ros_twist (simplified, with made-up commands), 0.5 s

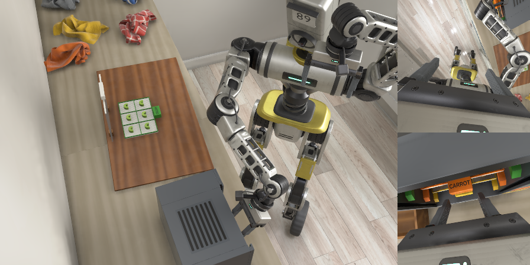R 581 -47 116, 38 -40 -83, -73 -68 0, 64. L 330 88 565, 0 0 -100, 0 -100 0, 110. Base. Camera 1175 70 1330, -58 -24 -78, -38 93 0

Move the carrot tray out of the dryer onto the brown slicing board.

right_twist: {linear: {x: 0.038, y: -0.041, z: -0.003}, angular: {x: 0.03, y: 0.03, z: 0.00}}
right_gripper: {position: 0.064}
left_twist: {linear: {x: 0.000, y: 0.000, z: 0.000}, angular: {x: 0.00, y: 0.00, z: 0.00}}
left_gripper: {position: 0.110}
cmd_vel: {linear: {x: 0.000, y: 0.000}, angular: {z: 0.000}}
